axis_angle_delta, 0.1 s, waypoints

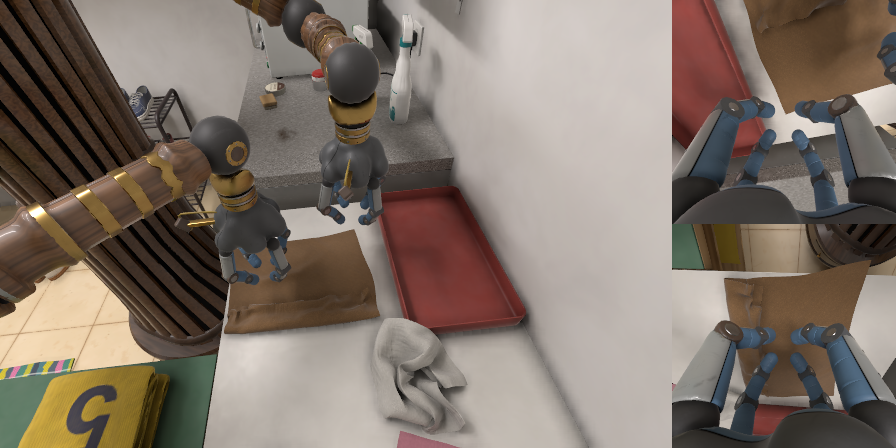R 547 -157 894, 3 -5 -100, 32 95 -4, 38, tips 0 -30 178, 27 0 177, 0 27 177, -27 0 177. L 688 7 948, 0 0 -100, -55 -83 0, 46, tips 0 35 179, 31 0 178, 0 -31 178, -31 0 178. Base. Camera 834 -444 1419, -26 62 -74, 94 33 -5

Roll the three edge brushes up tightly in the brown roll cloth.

right position: -2.9 2.5 0.0; rotation: 0.81 0.42 0.41 0.4; gripper: 4.4; thumb: 0.0 -0.2 0.1; index: 0.5 0.0 0.2; middle: 0.0 0.5 0.2; ring: -0.5 0.0 0.2
left position: -1.1 0.1 -0.3; rotation: -0.01 0.06 1.00 2.5; gripper: 3.5; thumb: 0.0 -0.7 -0.2; index: -0.9 0.0 -0.4; middle: 0.0 1.0 -0.4; ring: 1.0 0.0 -0.4
base: 0.0 0.0 0.0
